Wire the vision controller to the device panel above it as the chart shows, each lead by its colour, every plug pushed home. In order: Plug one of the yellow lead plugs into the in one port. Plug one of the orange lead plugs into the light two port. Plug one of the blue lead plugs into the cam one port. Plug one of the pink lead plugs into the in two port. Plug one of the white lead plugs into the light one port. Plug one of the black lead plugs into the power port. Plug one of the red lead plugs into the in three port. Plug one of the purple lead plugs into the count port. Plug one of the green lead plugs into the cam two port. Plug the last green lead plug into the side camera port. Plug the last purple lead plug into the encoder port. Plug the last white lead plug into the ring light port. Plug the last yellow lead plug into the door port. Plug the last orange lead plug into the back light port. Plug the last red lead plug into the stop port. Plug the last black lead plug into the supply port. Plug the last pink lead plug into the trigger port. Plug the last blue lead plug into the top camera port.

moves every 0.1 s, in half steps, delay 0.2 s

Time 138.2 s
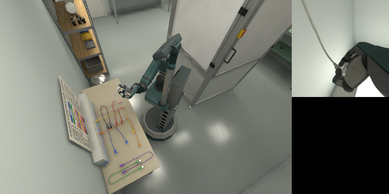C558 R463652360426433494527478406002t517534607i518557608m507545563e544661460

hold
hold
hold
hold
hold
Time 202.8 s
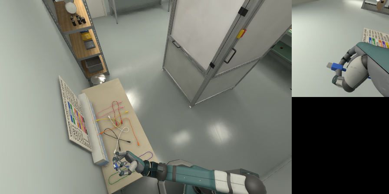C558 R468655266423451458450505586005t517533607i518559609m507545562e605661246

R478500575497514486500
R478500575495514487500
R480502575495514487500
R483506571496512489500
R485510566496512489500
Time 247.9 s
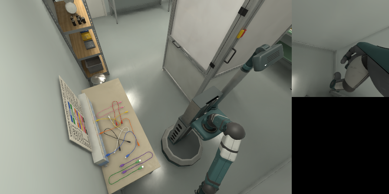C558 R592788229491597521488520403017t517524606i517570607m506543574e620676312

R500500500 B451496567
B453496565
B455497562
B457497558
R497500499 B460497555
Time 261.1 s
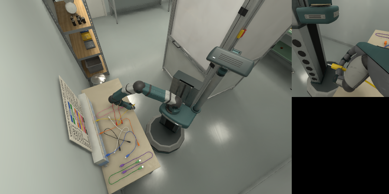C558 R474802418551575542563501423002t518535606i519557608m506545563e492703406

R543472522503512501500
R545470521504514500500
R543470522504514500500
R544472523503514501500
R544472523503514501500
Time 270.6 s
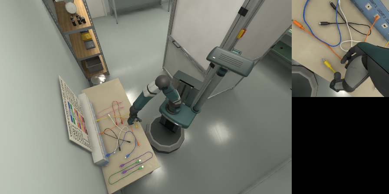C558 R481798372544587523421550464018t517524606i517570608m506544574e531668386

R540464540507440465500
R534476536503450469500
R527488530501464476500
R515496516500480485500
hold
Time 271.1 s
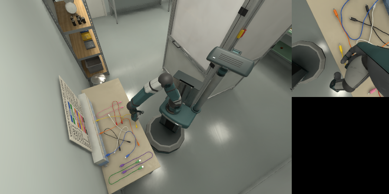C558 R490788383548573549459568439018t517524606i517570608m506544574e534667388

R501500497
hold
hold
hold
B503500496
B512500484
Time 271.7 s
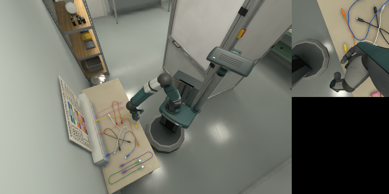C558 R490788384548571551463569438018t517524606i517570608m506544574e533667388

R500500500500500500500 B525499466
R497502499 B537498450
R496502500 B545498440
B549497436
B550497434
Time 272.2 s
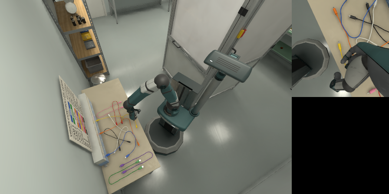C558 R481788384554572545456569442018t517524606i517570608m506544574e521667383

B546497439
B538498450
B526499466
B513500483
hold
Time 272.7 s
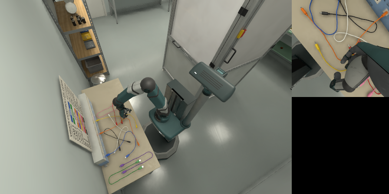C558 R462788388562571532445569453018t517524606i517570608m506544574e503667378

R504498499
hold
hold
hold
hold
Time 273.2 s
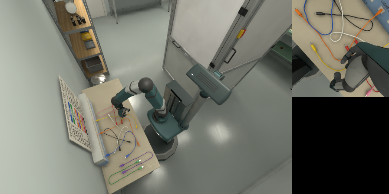C558 R460788388563571531444569454018t517524606i517570608m506544574e502667378

R486504514494486491500
R471508529489470483500
R457516543481454475500
R452524547472442468500
R451532550463436465500
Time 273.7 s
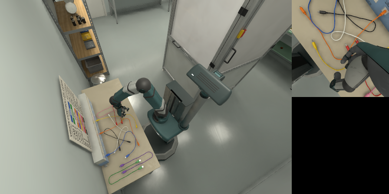C558 R456789393564568537458570443018t517524606i517570608m506544574e492673382

R450538548454434467500
R452544547450436471500
R454548546444442473500
R452554547443450475500
R452560547444460479500
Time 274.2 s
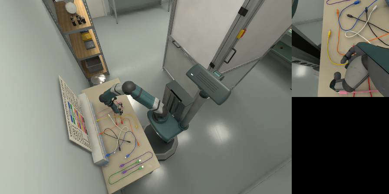C558 R443799408558567546520543412018t517524606i517570608m506544574e467698392

R459554538455472485500
R470544527468480491500
R483526511483490496500
hold
hold
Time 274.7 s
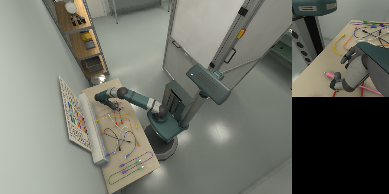C558 R433812418558575532549500413018t517524606i517570608m506544574e456726401

hold
hold
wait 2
R499498498
hold
R500500500
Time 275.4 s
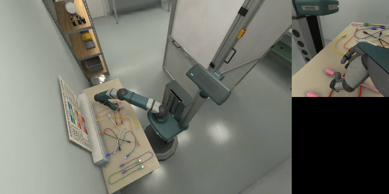C558 R433813418557575532549500413018t517524606i517570608m506544574e456726400

hold
hold
R513508506497500499500t500501500i500499500
R524516512495502498500t500504499i501496498m500500498
R528522517495504498500t500501500i500499500m500499500
R527526515495502498500t500504499i501496499m500500498
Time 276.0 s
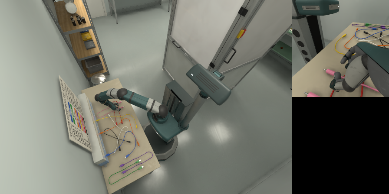C558 R435814419558575531549498413016t517525606i517568607m506544574e456726401

R518528508496502500500t500499501i500500501m500500501
R507526501t500504499i500496499m500500499
R500522500500500500500t500500501i500499500m500500501
R500516500t500504499i500495499m500500499
R500508500t500500501i500499500m500500501
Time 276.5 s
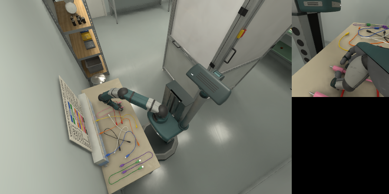C558 R439821421559576528547495412010t517529606i518565607m506543573e457730404

Ri500501501
Rt500498501m500500502
R500502500m500500502
hold
Rm500501502
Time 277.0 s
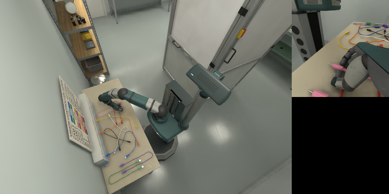C558 R439822421559576528547495412010t518529606i518565608m506543573e457730404

Rt499504500i500495500m500501501
Rt500504500
Rt500504500i501495500
Ri501495500
Rt500502500i501495500
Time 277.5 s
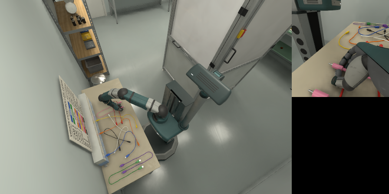C558 R439822421559576528547495412005t518532606i518560608m506544574e457730404

Rt500502500i499500500
Rt500500499i500498499
Rt500503498i501495497m500500498
Rt500504498i501494497m500500497
Ri501495498m500500497
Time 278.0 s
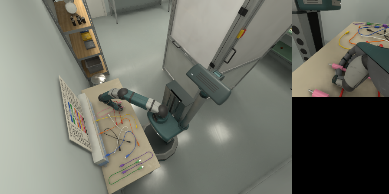C558 R439822421559576528547495412003t518533606i519558608m506544573e457730404

Rm500500497
Rm500500497
Rm500500497
R500498500t500506498i501493497m500500497
R500490500t500509496i501490495m500500497
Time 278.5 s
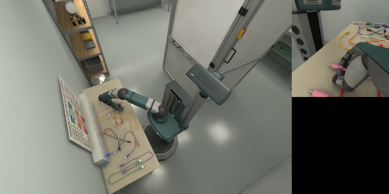C558 R439822421559576528547495412002t518534606i519557608m507544569e457730404

R500482500i502490495m500500497
R500474500502500499500t501510495i502490494m500500497
R500468500504502500500
R499464498507504501500t501507497i501493496m500501498
R497464499512506504500t501505498i501495497
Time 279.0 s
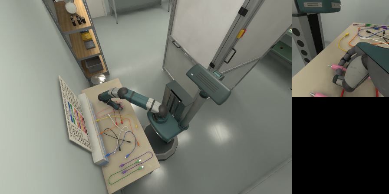C558 R439817421559575528547496412001t517534606i518556608m507544564e457726404

R498466501517510504500
R498468501520514507500
R496470501523516508500
R496472500525518509500
R496476500525520509500i501494497
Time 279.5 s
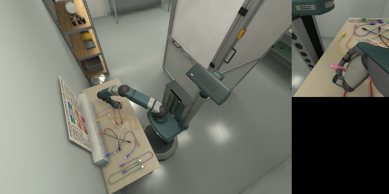C558 R438808421558574534537513408002t517534606i518557608m507545563e461715402

R496476501525522509500
R496476501526522511500t501506497
R496474501524522512500
R496474501524524512500
R496476501522524513500i502493496
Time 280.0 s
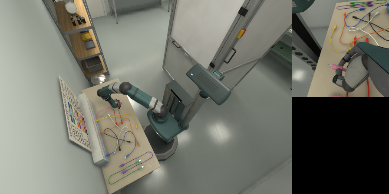C558 R437801421559570540516538409002t517534606i518557608m507545563e466703400

R494476502522524511500
R495474504520526512500t501507497i501493496
R497476503520526513500
R497476503519526514500
R496474501518528512500
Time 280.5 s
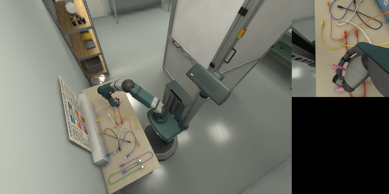C558 R436795421561569540490556418002t517534606i518556608m507545563e472693398

R494474502518528512500
R495474504517528515500i501492496
R497474503517528515500
R497474503515530516500t501508496i502492496
R497476503515530516500
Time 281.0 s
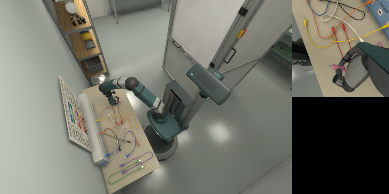C558 R435788422562570535463566434002t517534606i518556608m507545563e479685396

R497474503512530514500
R497474503512530514500
R494474502511530517500
R496474501511530517500
R497474503509530516500
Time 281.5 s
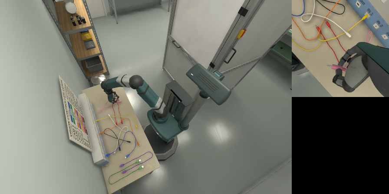C558 R434781422560575527437565457002t517534606i520556608m507545563e488677393

R497474503509530516500
R497474503507532519500
R499472503507532519500
R499472503507530519500
R497470503506530519500
